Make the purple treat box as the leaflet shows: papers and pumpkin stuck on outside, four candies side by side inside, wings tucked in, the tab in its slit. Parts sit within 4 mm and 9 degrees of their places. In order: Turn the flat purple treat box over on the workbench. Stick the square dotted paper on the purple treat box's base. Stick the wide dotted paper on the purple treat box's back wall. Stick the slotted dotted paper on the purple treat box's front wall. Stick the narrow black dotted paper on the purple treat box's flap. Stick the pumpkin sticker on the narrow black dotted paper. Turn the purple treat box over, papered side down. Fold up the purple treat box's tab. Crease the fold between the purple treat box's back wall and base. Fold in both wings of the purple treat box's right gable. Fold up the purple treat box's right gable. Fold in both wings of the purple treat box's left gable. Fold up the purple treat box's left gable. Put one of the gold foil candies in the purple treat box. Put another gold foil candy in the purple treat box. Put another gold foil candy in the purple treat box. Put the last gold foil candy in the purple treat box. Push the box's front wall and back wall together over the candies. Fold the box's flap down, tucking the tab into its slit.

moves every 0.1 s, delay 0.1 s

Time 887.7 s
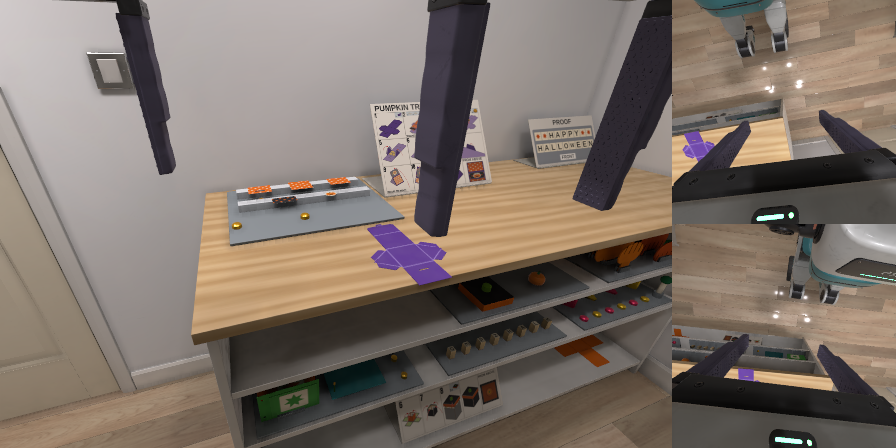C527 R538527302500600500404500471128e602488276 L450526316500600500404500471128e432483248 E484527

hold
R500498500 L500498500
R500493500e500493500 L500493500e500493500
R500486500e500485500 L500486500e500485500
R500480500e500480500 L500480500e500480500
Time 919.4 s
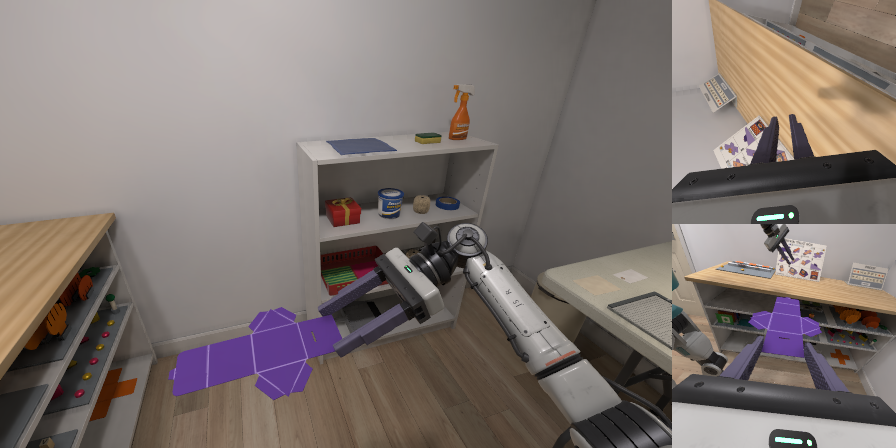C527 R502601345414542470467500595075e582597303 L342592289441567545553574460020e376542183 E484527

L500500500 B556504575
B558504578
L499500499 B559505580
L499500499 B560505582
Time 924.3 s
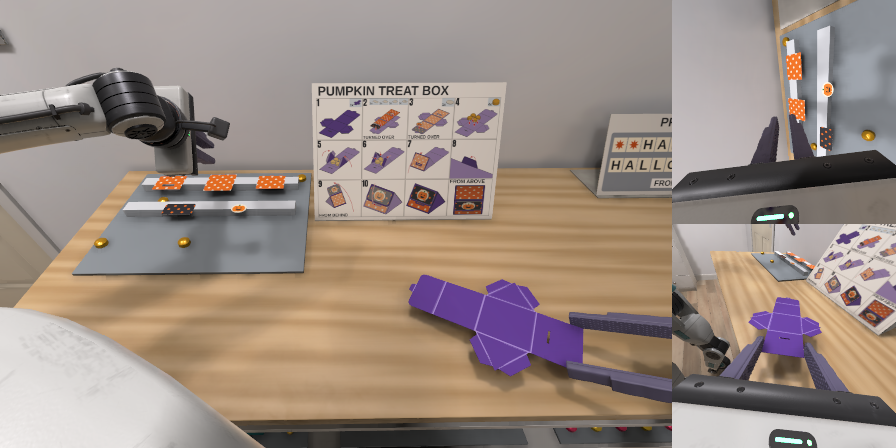C543 R590616304427553544551500586075e608597208 L440587393493567574506574433020e385537297 E531543

R500531499e491508499
R500520500
R500510500 L500500500
hold
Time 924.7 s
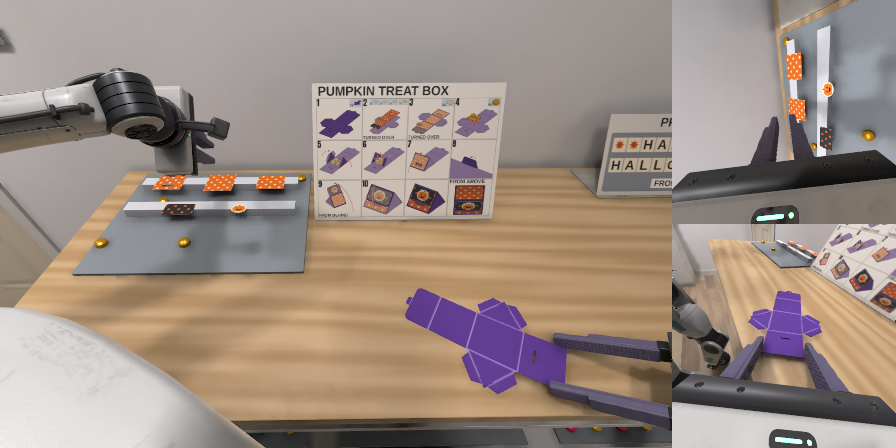C543 R590626303427553543551500586075e606599207 L440587393493567574506574433020e385537297 E531543

hold
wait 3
R500499500
hold
hold
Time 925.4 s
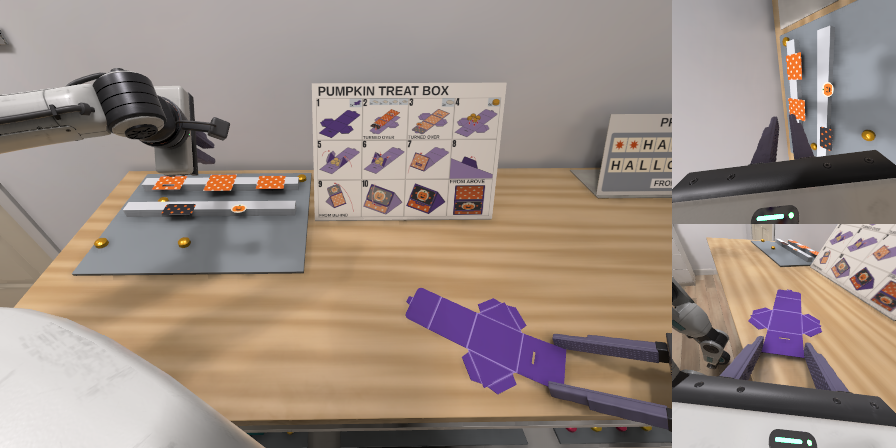C543 R590626303427553543551500586075e606599207 L440587393493567574506574433020e385537297 E531543

hold
L501500500
L504499502500501500500
L511498504501504500500
L519497506502506501500
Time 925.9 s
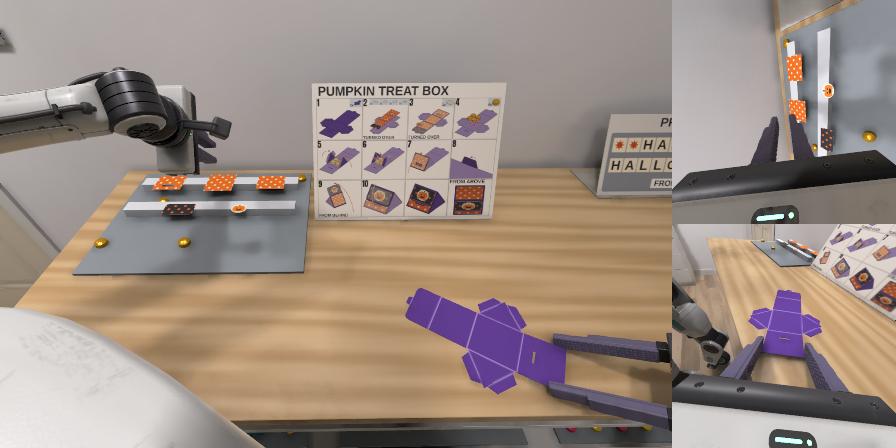C543 R590626303427553543551500586075e606599207 L443586394495567574504575433020e386538298 E531543

L526496508503508501500
L532496510503509500500
Re500500499 L536495510504511500500e510519514
L538495510505511499500e511523513
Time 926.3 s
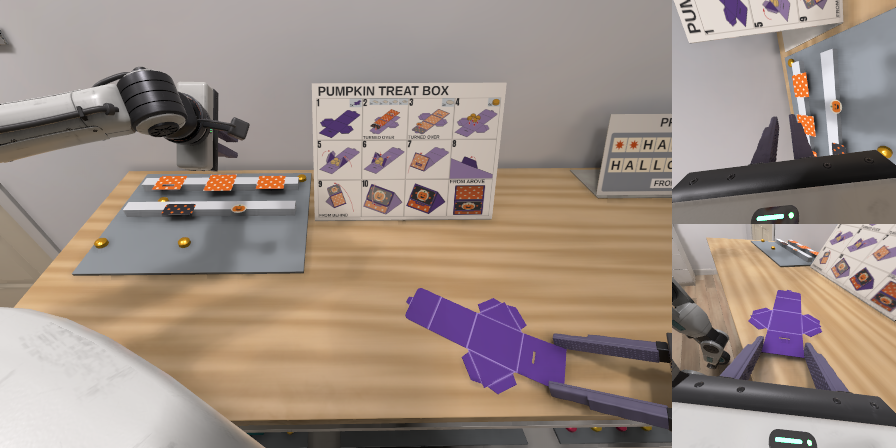C543 R590626303427553543551500586075e606599207 L454585397503564577496577436020e389542303 E531543

L536498509504511498500e512529511
L533496510505510497500e512532508
L525500509505508497500e513537504
L516501509505505497500e513540500
